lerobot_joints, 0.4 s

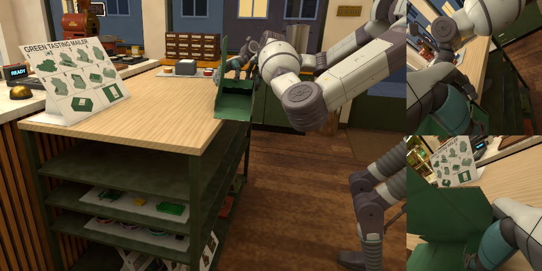R joints 63 42 -36 97 86 -54 40, 757 -99 932, -24 82 -53, 97 17 -17, 49, tips 24 29 152, 29 97 154, 6 102 154. L joints 77 27 -61 116 45 -67 11, 641 -122 921, 19 -8 -98, -46 87 -16, 49, tips 23 -22 154, 30 -91 155, 6 -92 155. Torso joints 446. Base. Camera 469 1294 1240, 26 -88 -39, -96 -29 1
{"right_j1.pos": 63.0, "right_j2.pos": 42.1, "right_j3.pos": -35.9, "right_j4.pos": 97.0, "right_j5.pos": 86.2, "right_j6.pos": -53.9, "right_j7.pos": 40.3, "right_grip.pos": 42, "right_thumb_x.pos": 23.9, "right_thumb_y.pos": 29.5, "right_thumb_z.pos": 152.4, "right_index_x.pos": 29.3, "right_index_y.pos": 97.0, "right_index_z.pos": 154.4, "right_middle_x.pos": 6.2, "right_middle_y.pos": 101.7, "right_middle_z.pos": 153.7, "left_j1.pos": 77.4, "left_j2.pos": 27.2, "left_j3.pos": -61.3, "left_j4.pos": 116.0, "left_j5.pos": 45.0, "left_j6.pos": -66.6, "left_j7.pos": 10.7, "left_grip.pos": 41, "left_thumb_x.pos": 23.1, "left_thumb_y.pos": -21.7, "left_thumb_z.pos": 153.7, "left_index_x.pos": 29.8, "left_index_y.pos": -90.8, "left_index_z.pos": 154.6, "left_middle_x.pos": 6.0, "left_middle_y.pos": -92.1, "left_middle_z.pos": 154.8, "t1.pos": 445.8, "forward.pos": 0.0, "left.pos": 0.0, "turn_left.pos": 0.0}

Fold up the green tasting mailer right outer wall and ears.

{"right_j1.pos": 62.8, "right_j2.pos": 42.2, "right_j3.pos": -35.8, "right_j4.pos": 97.3, "right_j5.pos": 86.3, "right_j6.pos": -53.9, "right_j7.pos": 40.2, "right_grip.pos": 68, "right_thumb_x.pos": 21.4, "right_thumb_y.pos": 6.2, "right_thumb_z.pos": 153.1, "right_index_x.pos": 30.3, "right_index_y.pos": 108.7, "right_index_z.pos": 154.4, "right_middle_x.pos": 6.1, "right_middle_y.pos": 109.1, "right_middle_z.pos": 154.6, "left_j1.pos": 77.4, "left_j2.pos": 27.3, "left_j3.pos": -61.3, "left_j4.pos": 115.9, "left_j5.pos": 45.4, "left_j6.pos": -66.2, "left_j7.pos": 10.2, "left_grip.pos": 24, "left_thumb_x.pos": 22.1, "left_thumb_y.pos": -36.1, "left_thumb_z.pos": 151.1, "left_index_x.pos": 29.8, "left_index_y.pos": -82.6, "left_index_z.pos": 152.6, "left_middle_x.pos": 6.0, "left_middle_y.pos": -87.2, "left_middle_z.pos": 152.8, "t1.pos": 445.8, "forward.pos": -0.1, "left.pos": 0.1, "turn_left.pos": 0.0}
